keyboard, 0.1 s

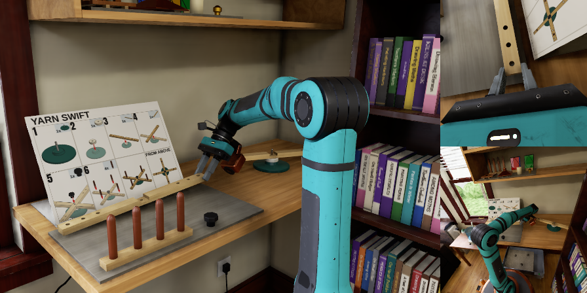R -50 430 1168, -44 80 -42, -69 0 73, 31. Camera 481, 0 28 96, 100 -2 0

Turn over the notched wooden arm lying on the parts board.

> d1 r23 s8 k3 e1 j3 x9
